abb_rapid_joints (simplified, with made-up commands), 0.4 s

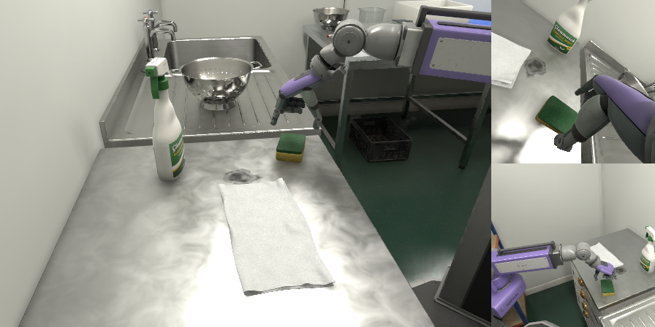R joints 66 94 13 1 -59 -1, 306 -539 987, -1 3 -100, 42 -91 -3, 58, tips 15 -5 122, 15 99 120, 7 37 87, -9 32 79, -18 32 70. Torso joints 659. Camera 1021 -112 1379, -66 -54 -52, -63 78 -1
MoveAbsJ [66.2,93.8,12.5,0.5,-58.8,-0.9], v10, fine, tool0;
g_MoveTo 57.8;
Set_thumb [14.9,-4.9,122.1];
Set_index [15.0,99.0,119.9];
Set_middle [6.6,36.8,86.9];
Set_ring [-8.7,31.9,78.6];
Set_little [-17.8,32.0,70.2];
Set_torso [658.8];

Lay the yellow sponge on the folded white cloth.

MoveAbsJ [66.4,90.5,13.3,0.6,-55.4,-1.3], v50, fine, tool0;
g_MoveTo 58.1;
Set_thumb [14.9,-5.2,122.1];
Set_index [15.0,99.3,120.0];
Set_middle [6.6,36.8,87.0];
Set_ring [-8.6,31.6,77.6];
Set_little [-17.6,32.3,71.0];
